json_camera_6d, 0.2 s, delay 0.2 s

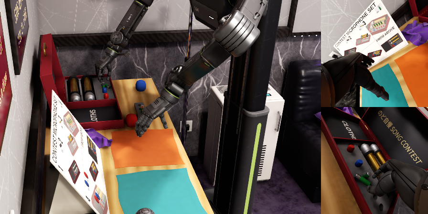R -267 -131 2035, -3 88 47, -79 27 -55, 14, tips 13 21 104, 13 57 105, 5 37 63, -9 34 56, -18 33 50. L -29 72 1422, -3 88 47, 92 -16 35, 81, tips 13 10 103, 18 -89 104, 3 -90 105, -11 -90 102, -24 -88 86. Base. Camera 911, 3 -88 -47
{"right": {"position": [-0.267, -0.131, 2.035], "rotation": [0.613, 0.389, -0.688, -0.790, 0.269, -0.551], "gripper": 0.014, "thumb": [0.013, 0.021, 0.104], "index": [0.013, 0.057, 0.105], "middle": [0.005, 0.037, 0.063], "ring": [-0.009, 0.034, 0.056], "little": [-0.018, 0.033, 0.050]}, "left": {"position": [-0.029, 0.072, 1.422], "rotation": [-0.387, -0.444, 0.808, 0.922, -0.159, 0.354], "gripper": 0.081, "thumb": [0.013, 0.010, 0.103], "index": [0.018, -0.089, 0.104], "middle": [0.003, -0.090, 0.105], "ring": [-0.011, -0.090, 0.102], "little": [-0.024, -0.088, 0.086]}, "base": [0.000, 0.000, 0.000]}

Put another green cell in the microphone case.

{"right": {"position": [-0.268, -0.119, 2.041], "rotation": [0.613, 0.389, -0.688, -0.790, 0.270, -0.551], "gripper": 0.014, "thumb": [0.012, 0.021, 0.104], "index": [0.012, 0.057, 0.105], "middle": [0.005, 0.037, 0.063], "ring": [-0.009, 0.034, 0.056], "little": [-0.017, 0.033, 0.050]}, "left": {"position": [-0.029, 0.072, 1.422], "rotation": [-0.387, -0.445, 0.808, 0.922, -0.160, 0.353], "gripper": 0.081, "thumb": [0.013, 0.010, 0.103], "index": [0.018, -0.089, 0.104], "middle": [0.003, -0.090, 0.105], "ring": [-0.011, -0.090, 0.102], "little": [-0.024, -0.088, 0.086]}, "base": [0.000, 0.000, 0.000]}
